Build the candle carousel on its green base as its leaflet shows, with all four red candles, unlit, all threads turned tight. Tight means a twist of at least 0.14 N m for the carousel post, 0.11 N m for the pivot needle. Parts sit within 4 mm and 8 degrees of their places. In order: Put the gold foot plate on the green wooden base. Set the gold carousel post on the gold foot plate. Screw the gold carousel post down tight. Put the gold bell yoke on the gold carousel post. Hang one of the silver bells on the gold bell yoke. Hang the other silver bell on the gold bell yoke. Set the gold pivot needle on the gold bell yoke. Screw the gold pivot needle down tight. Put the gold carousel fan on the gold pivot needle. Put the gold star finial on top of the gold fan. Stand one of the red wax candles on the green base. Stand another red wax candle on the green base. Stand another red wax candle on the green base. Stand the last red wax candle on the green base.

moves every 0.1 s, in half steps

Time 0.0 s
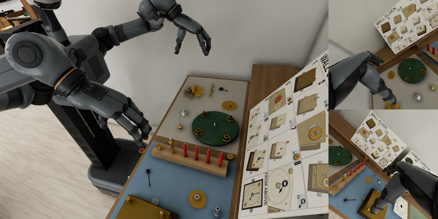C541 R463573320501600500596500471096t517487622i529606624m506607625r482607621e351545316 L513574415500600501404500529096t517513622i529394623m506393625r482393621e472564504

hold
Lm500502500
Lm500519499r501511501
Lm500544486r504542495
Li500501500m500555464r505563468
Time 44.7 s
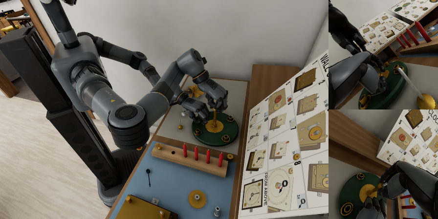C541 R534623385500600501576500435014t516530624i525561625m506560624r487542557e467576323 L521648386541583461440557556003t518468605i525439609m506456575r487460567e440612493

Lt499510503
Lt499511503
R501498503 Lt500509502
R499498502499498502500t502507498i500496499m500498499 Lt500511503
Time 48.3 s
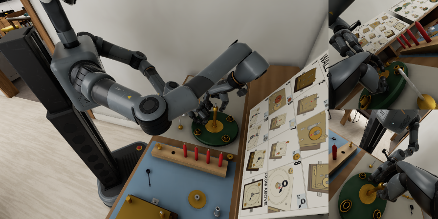C541 R534623385500600500415500553028t516525624i526569624m506569625r487540567e480580336 L521648386541583462440556556004t517469605i525439609m506456575r487460567e440612493

R503500499500506500500i500496500m500495500 L501512503t500509502
R502502501500508500500t500505500i500496500m500495500 Lt500511503
R502502501500508500500t500504500i500496500m500495500 L501510503t500509502
R500500500500506500500t501500500i500496500m500495500
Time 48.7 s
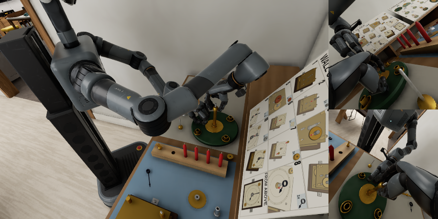C541 R534623385500600500418500558017t516530624i525564625m506563625r487540567e479580335 L521648386541583462440556556005t518469605i525439609m506456575r487460567e440612493

R500500500500506500500i500495500m500500499
R502502501500508500500t501505499i500499500m500498499
R503502499500506500500t501511497i500499499m500497498r500501498 Lt499509502
Ri500498499m500496499r500500497 Lt499508501
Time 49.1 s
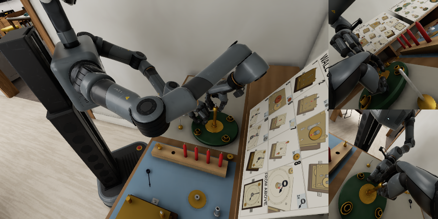C541 R534623385501600500421500562015t517531624i525563625m506562625r487540566e478579334 L521648386542582462440557556005t518470605i525439609m506456575r487460567e440612493

Ri500497499r500500497 Lt499508501
Ri500496499m500495498r500500497 Lt499509503
Rr500500497 Lt499510504
R500500500499506502500r500500497 Lt500508502
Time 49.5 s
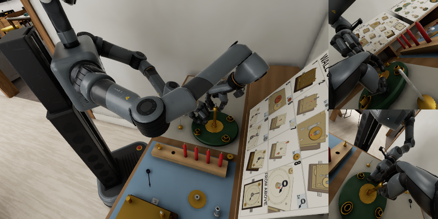C541 R534623385500600500421500562015t517531623i525563625m506562624r487540562e478579334 L521648386541582462440557556006t517470606i525439609m506456575r487460567e440612493

R500500500500542500500e477482471
R500500500500582500500r500500497
R500500500500600500500 Lt499509502
R501498498500606500500t501510498i500496499r500501498e425426441 Lt499508501
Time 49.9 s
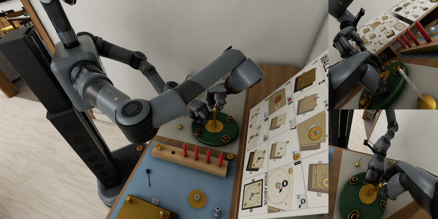C541 R534623385500600499462500592014t516531623i525563624m506562624r487540559e469573324 L521648386541583462440556556005t517470605i525439609m506456575r487460567e440612493

R501498498501606498500t501512497m500495498r500501498
R500500500501606498500i500495498m500494498r500501499 Lt499508502
R500500500501594498500i500494498r500501499 Lt499509502
R503500499501582498500r500502499 Lt499510503
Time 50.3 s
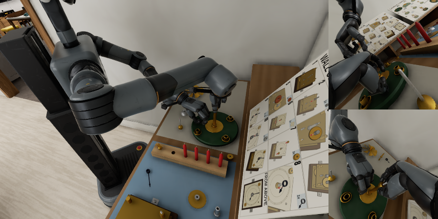C541 R534623385500600500537501593014t516532623i525563624m506562625r487542557e454553318 L521648386542582462440557556006t517470605i525439609m506456575r487460567e440612493

R503500499498576499500 Lt500508502
R503500499498570499500e471452511
R503500499501564498500
R503500499501560498500
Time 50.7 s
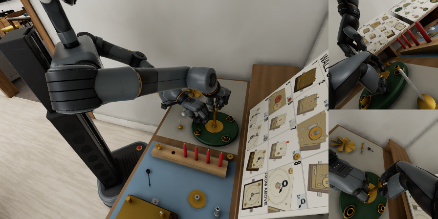C541 R533623385499600500579501562014t517532623i525564624m506562625r486543556e448542321 L521648386541582461440557556006t517470605i525439609m506456575r487460567e440612493

R502500501499564497500e496496500 Lt499508502
R502500501498574499500
R503500499501582498500 Lt499510503
R503500499501588498500 Lt499508501
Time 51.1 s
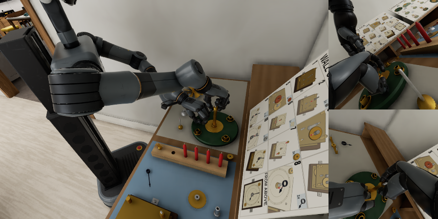C541 R533623385499600500599501512014t517532623i525564624m506562625r486543556e450546319 L521648386541582462440557556006t517470606i525439609m506456575r487460567e440612493

R503500499501594498500e560622487 Lt499507501
R504500497500600500500e578640511 Lt499508502
R503500499497600501500e586620535 Lt499508502
R502500501496568500500 Lt499510503
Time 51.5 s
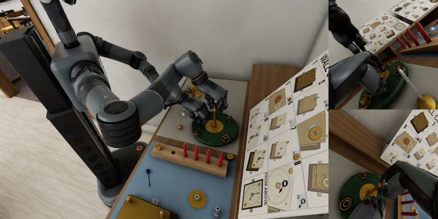C541 R533623385500600501581501442014t517532624i525563624m506561624r486543556e465572321 L521648386541582462440557556006t517470605i525439609m506456575r487460567e440612493

R502498501497526501500 Lt500507501
Lt499508502
Rt500508498i500496499m500497499
Rt500507498i500497499 Lt500507501
